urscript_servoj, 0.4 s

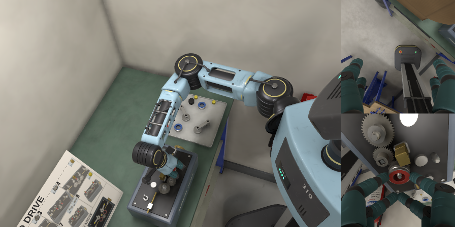R joints 80 53 -92 106 90 -103 114, 387 -257 1001, -32 -19 -93, 50 -87 0, 31, tips 18 -21 131, 19 26 132, -19 6 126, -19 -7 127. L joints 113 51 -85 117 -66 103 -20, 379 162 1217, 0 0 -100, 0 -100 0, 112, tips 19 66 131, 19 -66 131, -19 -66 131, -19 66 131. Torso joints 794. Base. Camera 419 207 1978, -7 -57 -82, -96 25 -10
servoj([1.4007, 0.9331, -1.6006, 1.8538, 1.5749, -1.7930, 1.9845]) # right
rq_move(185) # right
set_thumb([0.018, -0.021, 0.131]) # right
set_index([0.019, 0.026, 0.132]) # right
set_middle([-0.019, 0.006, 0.126]) # right
set_ring([-0.019, -0.007, 0.127]) # right
servoj([1.9707, 0.8840, -1.4894, 2.0464, -1.1599, 1.7911, -0.3504]) # left
rq_move(0) # left
set_thumb([0.019, 0.066, 0.131]) # left
set_index([0.019, -0.066, 0.131]) # left
set_middle([-0.019, -0.066, 0.131]) # left
set_ring([-0.019, 0.066, 0.131]) # left
set_torso([0.794])
set_base([0.000, 0.000, 0.0000])

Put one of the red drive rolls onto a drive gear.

servoj([1.3971, 0.9285, -1.6016, 1.8448, 1.5711, -1.7893, 1.9802]) # right
rq_move(219) # right
set_thumb([0.018, -0.010, 0.128]) # right
set_index([0.019, 0.005, 0.125]) # right
set_middle([-0.019, 0.004, 0.126]) # right
set_ring([-0.019, -0.005, 0.125]) # right
set_base([0.000, 0.000, 0.0002])
